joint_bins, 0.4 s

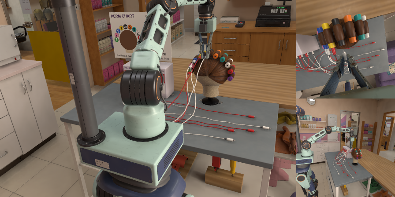R joints -15 54 -39 49 31 83 -14, 687 -10 315, 4 0 -100, 1 -100 0, 12. Torso joints 426. Base. Camera -581 -360 702, 79 44 -43, 45 -89 -8

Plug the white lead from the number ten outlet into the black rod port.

140 144 132 93 131 142 136 0 128 128 128 128
